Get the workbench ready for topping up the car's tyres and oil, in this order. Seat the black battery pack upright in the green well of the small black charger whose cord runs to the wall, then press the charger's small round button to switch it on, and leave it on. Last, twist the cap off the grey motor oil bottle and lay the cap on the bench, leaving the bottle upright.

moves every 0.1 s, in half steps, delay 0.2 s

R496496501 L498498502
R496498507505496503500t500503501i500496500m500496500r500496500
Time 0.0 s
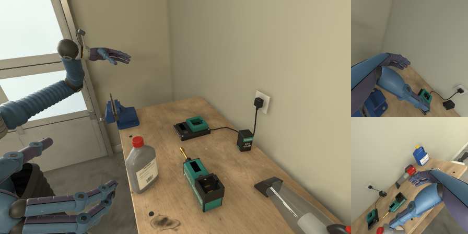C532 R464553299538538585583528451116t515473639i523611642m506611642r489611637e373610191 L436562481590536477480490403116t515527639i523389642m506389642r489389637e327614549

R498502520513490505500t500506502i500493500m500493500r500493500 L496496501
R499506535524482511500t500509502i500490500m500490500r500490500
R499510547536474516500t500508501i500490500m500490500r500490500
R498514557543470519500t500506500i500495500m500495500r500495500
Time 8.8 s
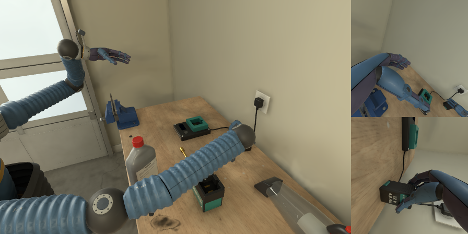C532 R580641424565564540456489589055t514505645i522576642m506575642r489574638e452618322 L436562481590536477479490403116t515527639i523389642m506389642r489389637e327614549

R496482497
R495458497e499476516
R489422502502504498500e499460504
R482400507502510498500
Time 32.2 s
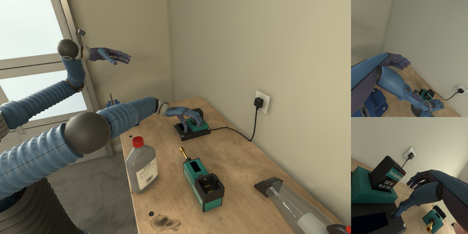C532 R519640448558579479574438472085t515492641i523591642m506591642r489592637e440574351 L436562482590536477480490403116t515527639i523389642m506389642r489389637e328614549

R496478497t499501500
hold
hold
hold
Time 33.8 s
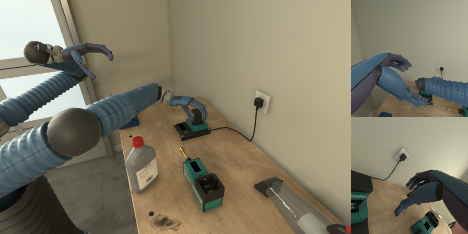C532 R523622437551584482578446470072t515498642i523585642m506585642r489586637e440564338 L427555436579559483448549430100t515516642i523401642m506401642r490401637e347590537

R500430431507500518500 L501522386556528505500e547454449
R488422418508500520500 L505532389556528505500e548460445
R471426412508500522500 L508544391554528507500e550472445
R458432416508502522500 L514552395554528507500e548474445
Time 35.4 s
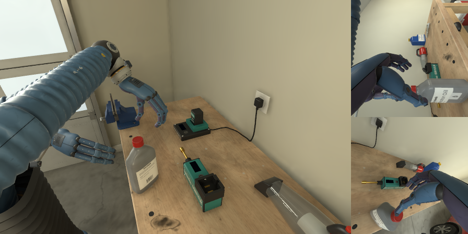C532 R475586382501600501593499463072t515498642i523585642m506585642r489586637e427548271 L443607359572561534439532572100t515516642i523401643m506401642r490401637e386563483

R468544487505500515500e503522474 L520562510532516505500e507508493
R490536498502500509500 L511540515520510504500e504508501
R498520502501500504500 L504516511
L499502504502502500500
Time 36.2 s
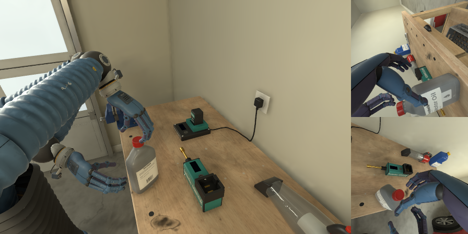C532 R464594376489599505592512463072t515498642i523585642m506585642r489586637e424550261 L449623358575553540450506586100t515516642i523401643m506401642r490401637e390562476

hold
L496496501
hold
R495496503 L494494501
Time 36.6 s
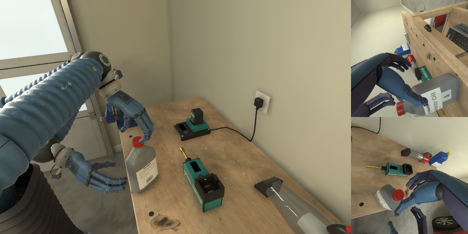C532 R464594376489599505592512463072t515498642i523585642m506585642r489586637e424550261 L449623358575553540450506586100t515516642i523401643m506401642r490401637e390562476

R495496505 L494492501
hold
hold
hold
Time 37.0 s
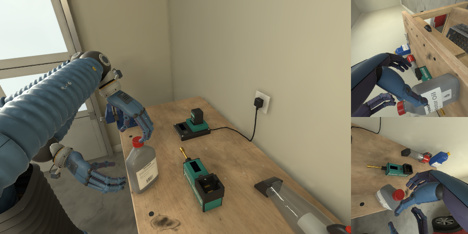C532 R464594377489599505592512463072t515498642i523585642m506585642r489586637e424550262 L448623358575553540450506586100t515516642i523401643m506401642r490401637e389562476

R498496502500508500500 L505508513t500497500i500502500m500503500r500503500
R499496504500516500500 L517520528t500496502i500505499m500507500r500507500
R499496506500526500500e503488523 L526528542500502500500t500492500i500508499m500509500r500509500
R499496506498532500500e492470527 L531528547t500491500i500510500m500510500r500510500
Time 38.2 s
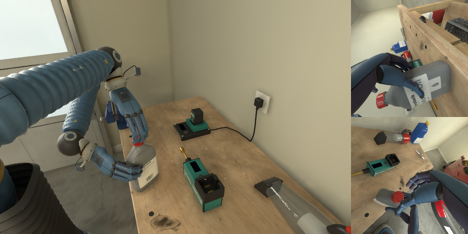C532 R465594379493599510557512419072t515498642i523585642m506585642r489586637e419536274 L460632373575553539451506587060t515499643i523426642m506422642r490422638e386571490

R499498506498536500500e483466541 Lt502465503i498518495m500513497r500505499
R499494506498532500500 Lt502461502i498520494m500512497r500505499
R499494504500524500500e499490524 Lt502462501i498522493m500514496r500506499
R500496502500516500500 L498496500i498523493m500515496
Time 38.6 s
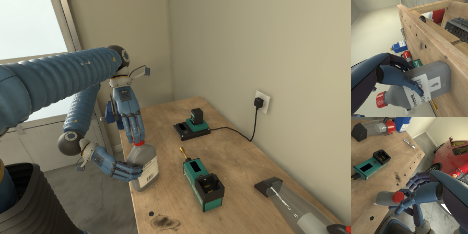C532 R466594380496599511533512406072t515498642i523585642m506585642r489586637e417530281 L460632373575553539451507587053t515494644i523427642m506425642r489423637e386571490

R498496502
R496498501500502500500
hold
hold
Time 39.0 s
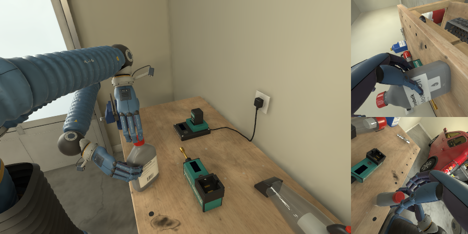C532 R467594380497599511523512403072t515498642i523585642m506585642r489586637e416528284 L460632373575553539451507587052t515493645i523427642m506425642r489423637e386571490

hold
hold
hold
L500496502
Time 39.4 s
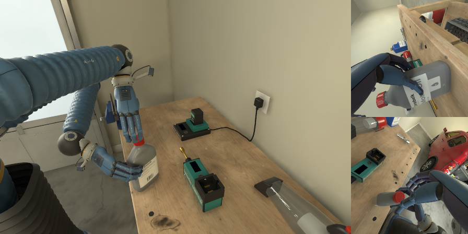C532 R466594380497599512523512403072t515498642i523585642m506585642r489586637e416528284 L460632373575553539451507587052t515493645i523427642m506425642r489423637e386571490

hold
hold
Lt501465501
hold
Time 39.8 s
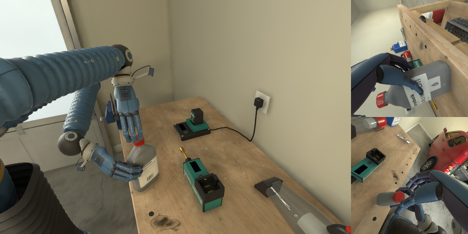C532 R466594380497599512523512404072t515498642i523585642m506585642r489586637e416528284 L460632373575553539451507587052t515493645i523427642m506425642r489423637e386571490

hold
R497510504t500503501i500497500m500497500r500496500
R498522508t500507501i500493500m500493500r500493500
R499532506t500510501i500490500m500490500r500490500
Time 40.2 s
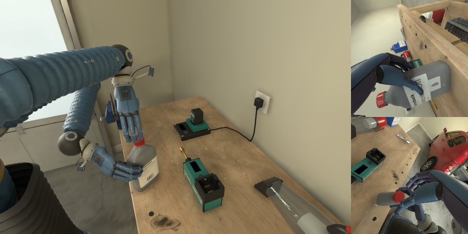C532 R466594380497599512523512404072t515498642i523585642m506585642r489586637e416528284 L460632373575553539451506587051t515493646i523428642m506425642r489424637e386571490

R497532504t500511501i500489500m500489500r500490500
R496528501t500511501i500489500m500489500r500490500
R498520502t500511500i500490500m500490500r500490500
R497510504t500511500i500501500m500501500r500489500
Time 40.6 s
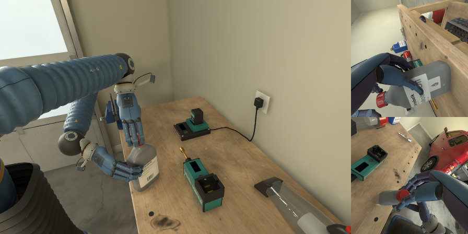C532 R467602381497599512523512403047t515511644i523573642m506573642r489574637e418530284 L460632373575553539451506587051t515492646i523428642m506425642r489424637e386571490

Rt500508501i499496499m500499499r500497500 Lt500466500i498522494
R497504504t500521501i498487496m500493497
Rt501534499i498477493m500487496
Rt502536498
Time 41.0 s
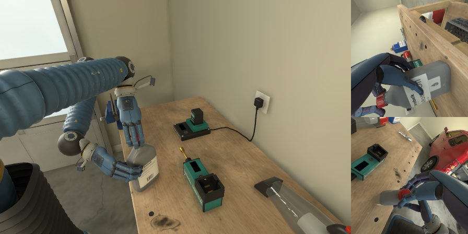C532 R467603381497599511523512403039t515517645i523571642m506571642r489564637e419531284 L460632373575553539451507587051t515493645i523428642m506425642r489424637e386571490

Rt502537497i498477493m500486496r500498500
hold
hold
Ri496478493
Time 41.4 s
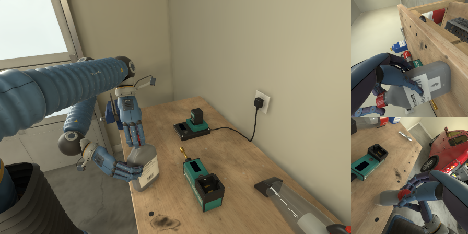C532 R467603381497599512523512403036t515519645i524569642m506570642r489565637e419531285 L460632373575553539451507587052t515493645i523428642m506426642r489424637e386571490

hold
hold
hold
hold
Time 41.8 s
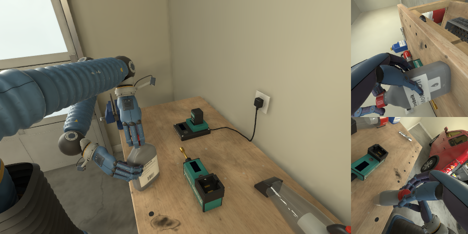C532 R467603381497599512523512403036t514519645i523570642m506570642r489564637e419531284 L461632374575553539450507587052t515493645i523428642m506426642r489424637e386571490

R496504501500478500500e503506495
R496504501500452500500
R494504499500426500500e507522458
R496504499500404500500 Lt501467500m499513496r501505500
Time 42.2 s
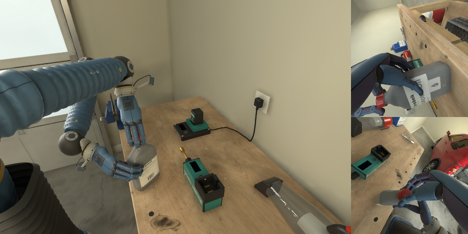C532 R467603381496599511533512406036t516519646i523570642m505570642r489564637e419531284 L461632374575553539450507587052t515493645i523428642m506426642r489424637e386571490

R496504497500394500500e506540430
R496504497500390500500t496536496m501488496
R495504497502390500500e508558420
R495504497502392500500
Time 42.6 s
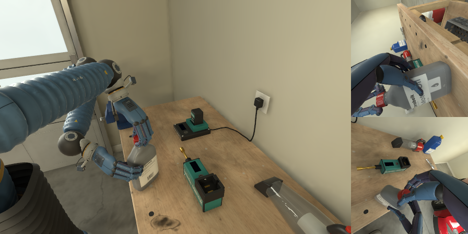C532 R466603381489599506584512447036t517519646i523570642m505570642r489564637e419536272 L460632373575553539450507586052t514494644i523428643m505426643r490424638e387571489

R496504497500392500500e511568429
R496504499500392500500 Le500500500
R496504499502394500500t503536498
R496504497502396500500e521578457
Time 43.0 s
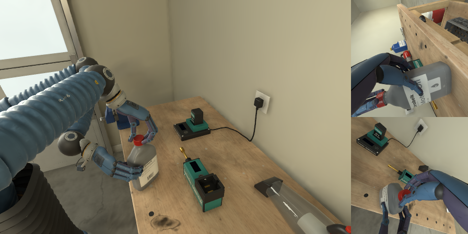C532 R466603380488599496597512522036t513519645i523569642m505570642r489564637e420547257 L460632373575553539450506587052t514494644i523428643m505426643r490424638e386571490

R498504498502396500500
R500504500500398502500e527566487
R500504498500398502500t505535497m500485496
R500504500500396502500e536558516
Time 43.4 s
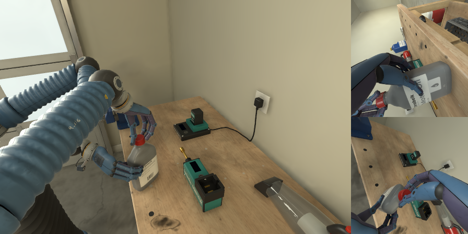C532 R466603379494599490555512582035t513520646i523569642m505571642r489564637e423561248 L460632373575553539450506587052t514494644i523428643m505426643r490424638e386571490

R500504500500396502500
R502504502500394502500e542546543
R502504502500392502500 Lt503467501i498521493r500506499
R501504504498392502500e544532566
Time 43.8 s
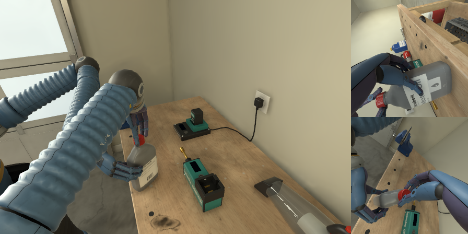C532 R467602378502599488485512598035t515520646i523569642m505570643r489564637e430572250 L460632373575553539450506587052t514494644i523428643m505426643r490424638e386571490

R499504504498392500500 L500498502
R499504504498392500500e538526573
R499504504498392502500e533516576
R501504504496392499500
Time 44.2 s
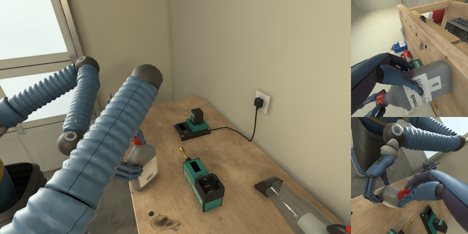C532 R467602379510599494420512559035t516520646i523569642m505570643r489564637e438578262 L460632373575553539450506587052t515494644i523428643m505426643r490424638e386570490

R501504504498402500500e524512564
R499504506498418500500t501535496m501486495e503466546
R497504505496430499500e479410532
R497504505496436497500e466388528
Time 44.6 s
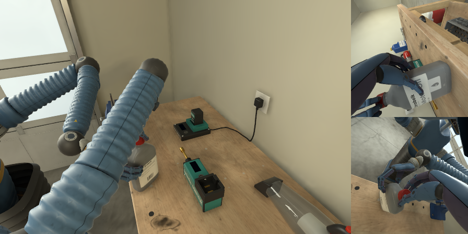C532 R468602380511599503402512485035t516520646i523569642m505570643r489564637e443577277 L460632373575553539450506587052t516494644i523428643m505426643r490424638e386571489

R497504504498440498500e462394527 Lt500468501i498521494m501512496
R500500502498456500500e469424522
R500496502498478500500e483460515
R500492502
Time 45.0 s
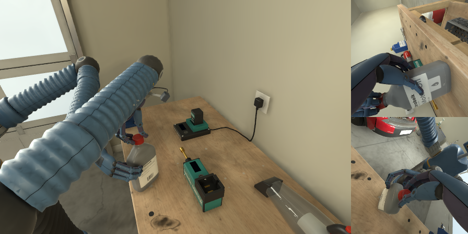C532 R468602380510599506414512450036t514519645i523569642m505570643r489564637e437559281 L460632373575553539451507587052t516493644i522428643m506426643r490424638e386571490

R498488502e497492505
R496488501t503531498i497480494m500487496e497492505
Rt503522500i498484496m500489497
Rt503522499
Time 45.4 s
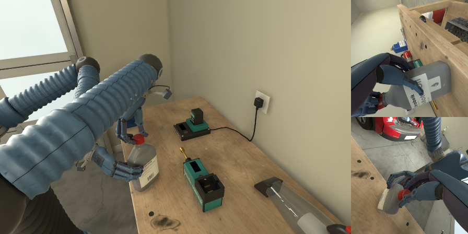C532 R468601380510599506417512445035t513520645i524569642m506570643r489564637e434553282 L461632373575553539451507587052t515493644i522428643m506426643r490424638e386571489

hold
hold
R498474502500504500500e494488507
R500454498500508500500e484468509
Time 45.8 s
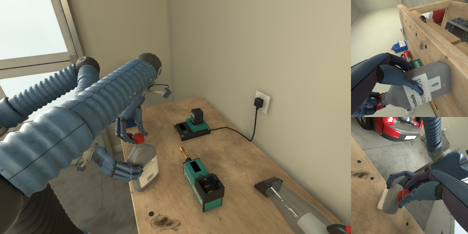C532 R468601380510599506417512445036t514518645i524569643m505570643r489564637e433552283 L460632373575553539451507587052t515493644i522428643m506426643r490424638e386571490

R508446481500522500500e481470494 L497496504
R521454457500536500500e485488474
R539476430500544500500e489508453 Lt499468501
R550498414500546500500t504523500i497485495m501490496e492520441
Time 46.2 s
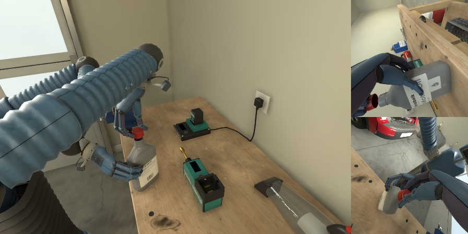C532 R469592378511599505412512455036t514518644i524569643m505570643r489564637e430547282 L460632373575553539451507587052t515493644i522428643m506426643r490424638e386570489

R553518409500548500500e495528436
R548534414500548498500e496532438
R541556429498548498500t502528499i498483494e498538442
R532578445500548500500t502532499i498481494m500489496e502544449
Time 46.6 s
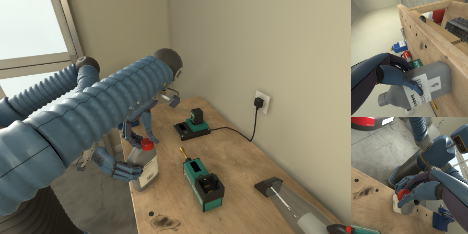C532 R480594359512599502401512487036t516518645i523569643m506569643r489564637e427549269 L460632373575553539451506587052t515493644i522428643m506426643r490424638e386571490

R519594465500548500500t502536498i498479493m500488496e503544456
R510604480500548500500e509560455
R507606487500548500500m500487495e513572456
R507606487500548500500m500486495e514584454
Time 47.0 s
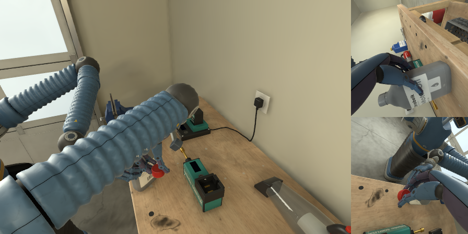C532 R487612348512599497403512523035t515519645i524569642m506570643r489564637e426557257 L460632373575553539451507587052t515493644i522428643m506426643r490424638e386571490

R504604491500542500500e512582460
R504598493500536498500e508566469
R501588496500522498500e506544483
R498578498502510500500e507534493
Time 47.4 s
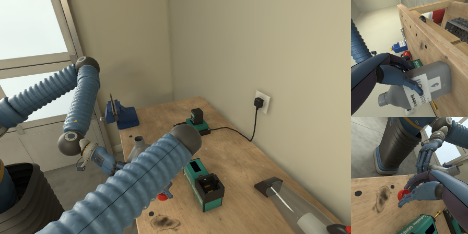C532 R488635346510599493416512553035t515520645i524569642m506570643r489564637e428572247 L460632373575553539451507587052t515493644i522428643m506426643r490424638e386571490

R498556502502502500500t504531498i496480494m500487495
R498536502t503522499i497485495m500489496
R496522501
R496514499m500490496
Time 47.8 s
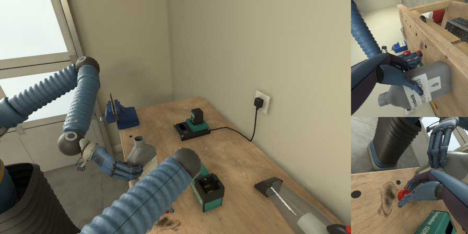C532 R489650345509599493420512559035t515520645i523569643m506570643r489564637e429579245 L460632373575553539451507587052t515493644i522428643m506426643r490424638e386571490

R498506500
R498500502
hold
hold
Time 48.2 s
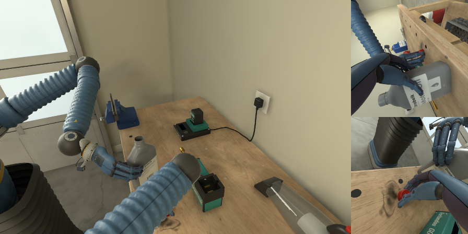C532 R489654345509599493420512559036t516518645i523569642m506569642r489564637e429581244 L460632373575553539451507587052t515493644i522428643m506426643r490424638e386571490

hold
Rt501512501i499493499m500495499 Lt500484502i500511498m500506499r500503500
Rt499500500i500499500m500499500 Lt501500500i500501500m500501500r500501500
Rt500499500i500501500m500501500r500501500 Lt500501500i500499500m500499500r500499500
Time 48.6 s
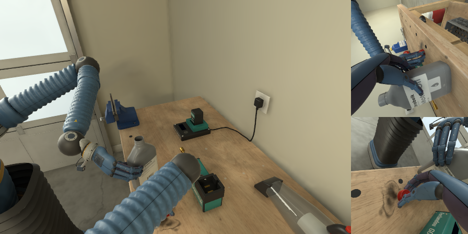C532 R489654345509599493420512559036t516518645i523569642m506569642r489564637e429581244 L460632373575553539451507587052t515493644i522428643m506426643r490424638e386571490

hold
Rt501500500i500501499m500501499r500502500 Lt499499500i500499499m500499499r500499500
Rm500501500r500502500 Lm500499499r500499500
Rt500495500i500504500m500505500r500505500 Lt499503500i499495500m500495500r500495500
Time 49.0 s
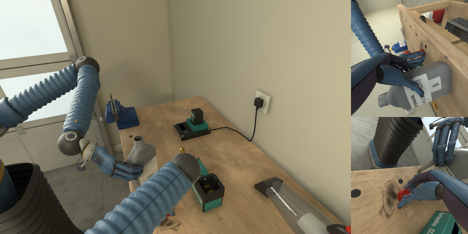C532 R489654345509599493420512559041t516515644i523571643m506571643r489565637e429581244 L460632373575553539451507587057t515497644i523426643m506424643r490423638e386571490

Rt499489499i499508500m500508500r500512500 Lt499507499i500489500m500491500r500492499
Rt499489499i500508500r500512500 Lt499512498i500487500m500489500r500490499
Rt499494499i500503500m500502500 Lt500513499i501488499m500490499r500490499
Lt501510499i500490499m500490499r500490500
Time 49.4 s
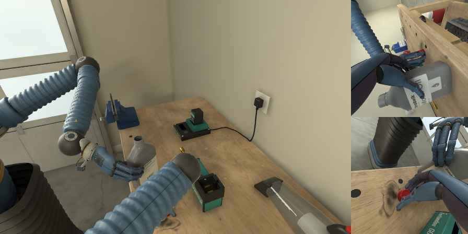C532 R489654345509599493420512559055t515508644i523577642m506578642r489574637e429581244 L460632373575553539451507587070t515502643i522417643m506417643r490416638e386571490

Lt501505500i500492500m500492500r500491500
Lt500505499
Lt500501499
Lt500501499m500499500
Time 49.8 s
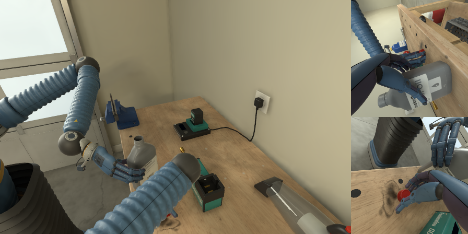C532 R489654345509599493420512559059t515504643i523578642m506578642r489579637e429581244 L460632373575553539451507587095t515514642i523404642m506404642r490403638e386571490

hold
Lt500500499
hold
R498486502
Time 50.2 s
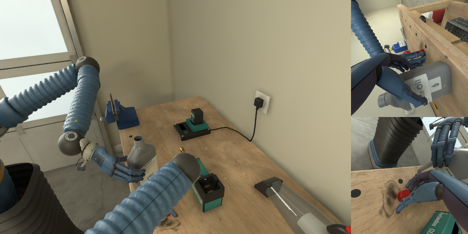C532 R489654345509599493420512559059t515504643i523578642m506578642r489579637e429581244 L460632373575553539451507587097t515515641i523403642m506403642r490402637e386571490

R498470502
R496448499e497480505 L491494494
R491430496 L481488482
R480418488 L470480467
R467416473e477482475 L459472453e515480458
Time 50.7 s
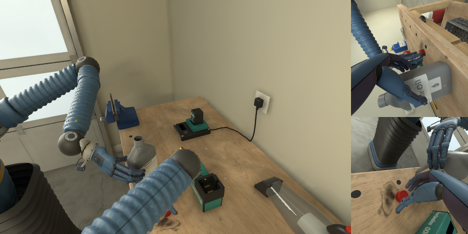C532 R489648345509599493420512559059t515504643i523578642m506578642r489579637e429579244 L460632373575553539451507587096t515514641i523403642m506403642r490402637e386570490

R460420467e470482467 L452460445e512468449
R460430467e473486470 L450444445e506460450
R466446475 L455438452
R477460485 L465438462
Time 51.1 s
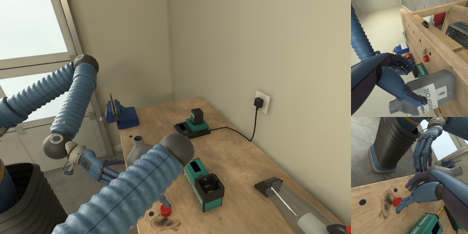C532 R482630339510599493420512559059t515504643i523578642m506578642r489579637e421573237 L451625362575553539451507587096t515514641i523403642m506403642r490402637e388563479

R485476493 L475446474
L483460484
L488474491
Le500494490
